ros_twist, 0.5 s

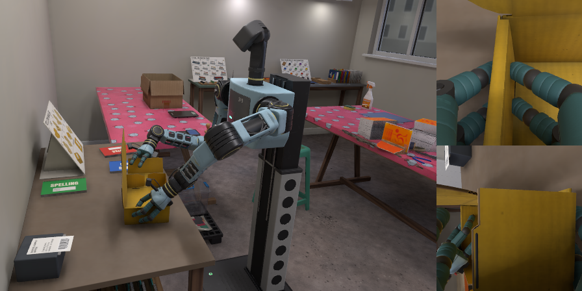R 506 -139 98, 51 70 -50, -8 -54 -84, 101, tips 18 -59 131, 19 58 131, -19 58 132, -19 -59 131. L 536 116 38, 76 -9 -64, -11 -99 1, 3, tips 19 6 129, 19 -13 131, -19 -11 130, -19 8 129. Base. Camera 703 1252 729, -36 -87 -34, -93 36 6

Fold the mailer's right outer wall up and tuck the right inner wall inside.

right_twist: {linear: {x: 0.003, y: 0.043, z: 0.021}, angular: {x: -0.02, y: -0.09, z: -0.17}}
right_gripper: {position: 0.102}
right_thumb: {thumb_x: 0.000, thumb_y: 0.000, thumb_z: 0.000}
right_index: {index_x: 0.000, index_y: 0.004, index_z: -0.001}
right_middle: {middle_x: 0.000, middle_y: -0.002, middle_z: 0.000}
right_ring: {ring_x: 0.000, ring_y: 0.000, ring_z: 0.000}
left_twist: {linear: {x: 0.001, y: -0.001, z: 0.001}, angular: {x: 0.01, y: 0.00, z: -0.01}}
left_gripper: {position: 0.000}
left_thumb: {thumb_x: -0.001, thumb_y: 0.002, thumb_z: 0.001}
left_index: {index_x: 0.000, index_y: 0.000, index_z: 0.000}
left_middle: {middle_x: 0.000, middle_y: 0.000, middle_z: 0.000}
left_ring: {ring_x: 0.000, ring_y: 0.000, ring_z: 0.000}
cmd_vel: {linear: {x: 0.000, y: 0.000}, angular: {z: 0.000}}
